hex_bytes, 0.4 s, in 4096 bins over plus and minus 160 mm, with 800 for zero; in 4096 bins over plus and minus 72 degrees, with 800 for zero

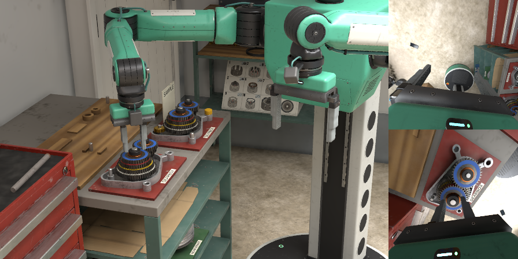R -184 733 1575, -1 100 0, 95 1 31, 38. L 203 530 1197, 0 100 0, -81 0 58, 110. Base. Camera 836, -1 40 92, 100 3 0

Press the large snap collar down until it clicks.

8007FF846800800800A83800800800800800800000800800800
